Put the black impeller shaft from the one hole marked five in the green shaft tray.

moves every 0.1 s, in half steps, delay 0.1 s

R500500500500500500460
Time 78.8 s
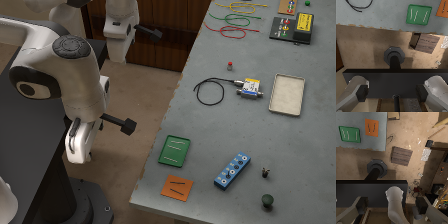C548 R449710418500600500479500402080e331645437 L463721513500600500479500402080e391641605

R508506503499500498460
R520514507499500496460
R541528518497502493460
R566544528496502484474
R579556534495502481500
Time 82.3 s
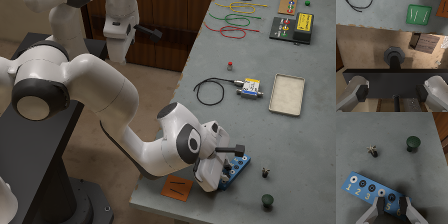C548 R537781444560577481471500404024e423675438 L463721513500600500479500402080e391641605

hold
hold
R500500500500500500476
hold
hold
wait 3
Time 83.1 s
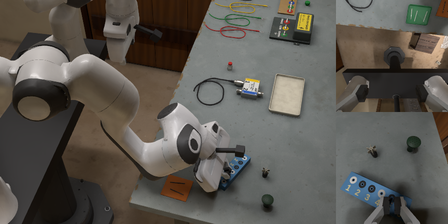C548 R537782444561577481471500404003e423676438 L463721513500600500479500402080e391641605

hold
hold
R500496500
R500492500
R500486500
R500482500
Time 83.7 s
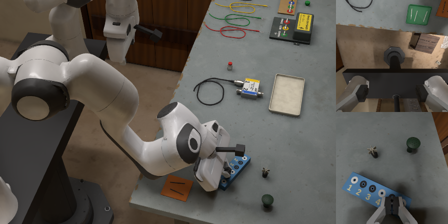C548 R537781444561577482471500404002e423675438 L463721513500600500479500402080e391641605

R500478500
R500476500
R500478500
R500480500
R500488500
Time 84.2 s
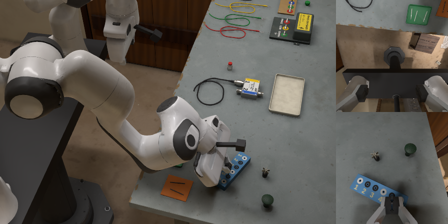C548 R537775444561577481471500404002e421672436 L463721513500600500479500402080e391641605

R500496500
hold
hold
R493498505502500506500
R483498511503500514500
R470496518507500525500
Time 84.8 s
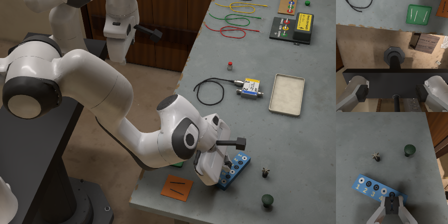C548 R536774444559579482471500404002e420670435 L463721513500600500479500402080e391641605

R461498526510500532500
R455498528512500536500
R454500531512500536500
R455502528512500536500
R455504528512500538500
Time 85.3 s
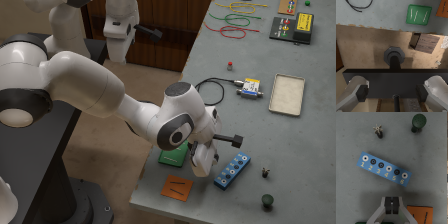C548 R526773451534593490471500404002e415665427 L463721513500600500479500402080e391641605

R455506528512502538500
R455506528511502539500
R456508530511500539500
R456510530512500536500
R455512528512500536500
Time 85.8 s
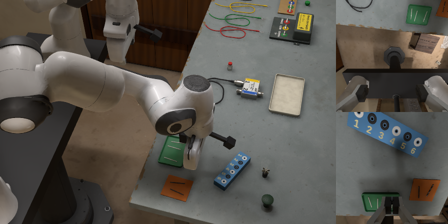C548 R513774459500600500471500404002e415666424 L463721513500600500479500402080e391641605

R458514525511500539500
R460518524511500539500
R460522524510500537500
R466526522509502535500
R472528517508502531500
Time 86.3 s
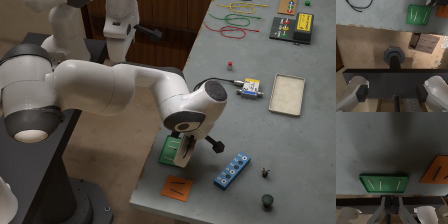C548 R501778466466594511471501404002e420672423 L463721513500600500479500402080e391641605

R482524509507500523500
R491514505503500514500
R496508501500500506500
hold
R502500499
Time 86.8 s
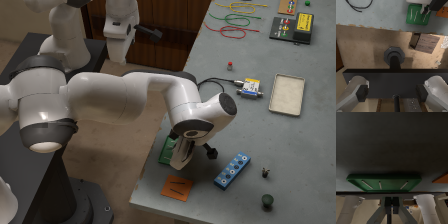C548 R497783469450585515471500404002e426679423 L463721513500600500479500402080e391641605

R502500499
R500502500
R500512500
R502522499e508516493
R500520500501502502500
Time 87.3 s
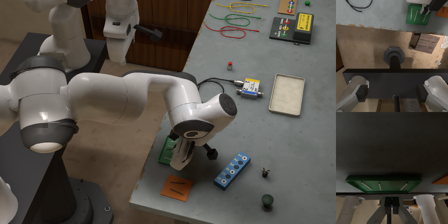C548 R497784469450585515471500404002e426680423 L463721513500600500479500402080e391641605

R502512499
R501504502
hold
hold
hold
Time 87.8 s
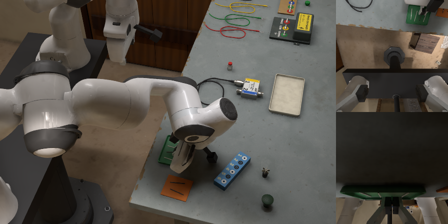C548 R497787469449585516470500405002e427682422 L463721513500600500479500402080e391641605

R500500500500500500512
hold
hold
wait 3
R500494500
R500480500
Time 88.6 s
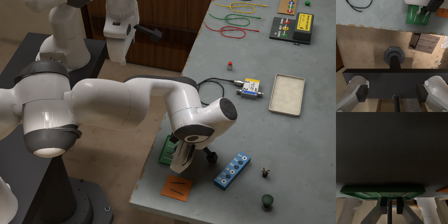C548 R497787469449585516470500405014e427682422 L463721513500600500479500402080e391641605

R497456499
R492430497
R485412495
R476406494
R472420494
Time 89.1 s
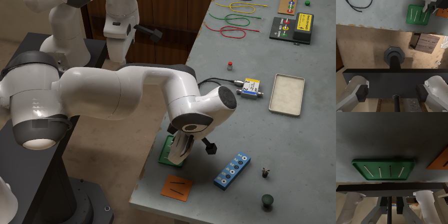C548 R495773468450585516470500405014e422674422 L463721513500600500479500402080e391641605

R474444493
R481470495
hold
hold
hold
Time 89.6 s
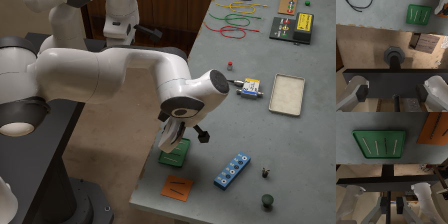C548 R490760467450585516470500405014e414664422 L463721513500600500479500402080e391641605

hold
hold
hold
hold
hold
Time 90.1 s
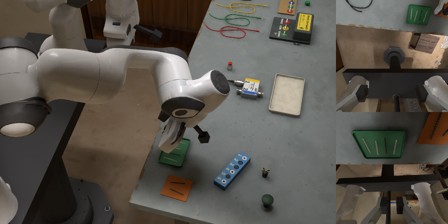C548 R490760467449585516470500405014e414665422 L463721513500600500479500402080e391641605

hold
hold
hold
hold
hold
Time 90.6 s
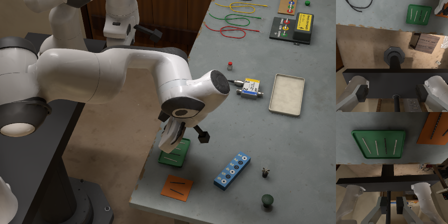C548 R490760467449585516470500405014e414665422 L463721513500600500479500402080e391641605

done
